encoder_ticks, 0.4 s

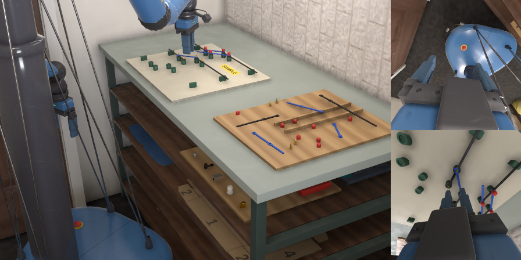R joints -21 34 64 0 -97 -82, 593 -15 844, 0 0 -100, 97 23 0, 22. L joints 0 -37 99 0 -61 0, 151 216 628, 0 0 -100, 0 -100 0, 94. Torso joints 683. Base. Camera -894 -1244 1508, 69 56 -46, 62 -79 -4
1805,2430,2771,2048,943,1114,22,2050,1623,3172,2048,1349,2046,94,683,0,0,2048

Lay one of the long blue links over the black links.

1878,2283,3015,2048,847,1101,22,2050,1622,3172,2048,1349,2046,94,683,0,0,2048
